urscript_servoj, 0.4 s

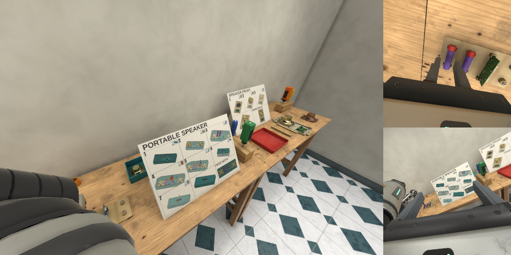R joints -25 40 59 139 -45 73 -26, 264 -243 404, 42 91 -7, 87 -42 -25, 110. L joints -60 12 55 130 -137 97 39, 18 463 50, -16 6 -99, 91 -37 -17, 30. Torso joints 468. Base. Head 34 34. Camera 113 50 559, 68 47 -56, 57 -83 0
servoj([-0.4355, 0.6936, 1.0296, 2.4206, -0.7777, 1.2796, -0.4477]) # right
rq_move(0) # right
servoj([-1.0446, 0.2031, 0.9618, 2.2751, -2.3995, 1.6867, 0.6745]) # left
rq_move(186) # left
set_torso([0.468])
set_base([0.000, 0.000, 0.0000])
set_head([0.6006, 0.5999])

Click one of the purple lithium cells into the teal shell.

servoj([-1.0317, 0.1999, 0.9064, 2.2315, -2.4547, 1.6255, 0.6528]) # left
set_base([0.000, 0.000, 0.0001])
set_head([0.6035, 0.6015])
